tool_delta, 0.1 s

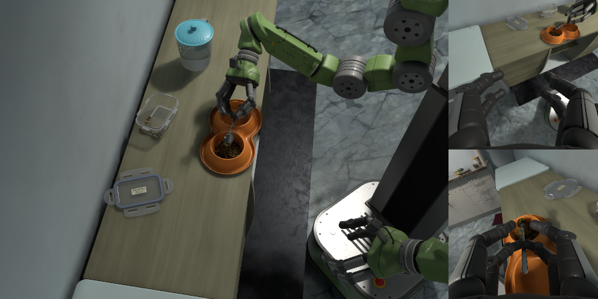R 19 1030 824, -26 46 -85, -89 22 39, 22, tips 18 -19 146, 18 19 147, -18 6 143, -18 -7 142. L 230 901 379, -60 69 40, 56 1 83, 64, tips 18 40 147, 18 -40 147, -18 -40 146, -18 40 146. Camera 1128, 0 82 57, 100 0 0

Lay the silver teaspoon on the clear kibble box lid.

R505500501497488515499t500500501i500500500m500482489r500518489 L500500500500500500501t500499500i500500500m500499500r500501500
